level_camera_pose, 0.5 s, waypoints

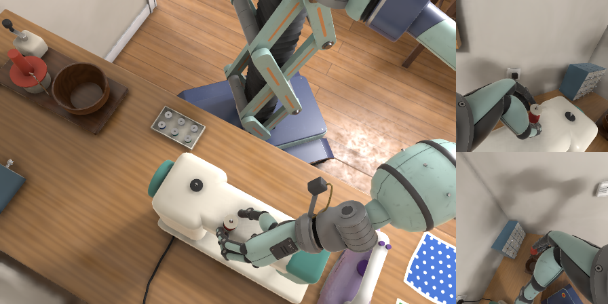R -169 253 685, 2 66 -75, -88 37 30, 96, tips 15 -12 123, 21 106 124, 4 106 125, -13 107 122. L 43 694 107, -51 73 46, 69 2 73, 36, tips 15 -22 124, 24 -73 126, 6 -72 125, -10 -41 59. Camera 994, 4 94 34, 100 -5 0
R458563421502566425412537530096t500500500i500500500m500500500r500500500 L511674277449573546569502573036t500500500i500500500m500500500r500500500

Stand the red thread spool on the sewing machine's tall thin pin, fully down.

L512671276449573546569502573047t500508501i500494500m500493501r500501506
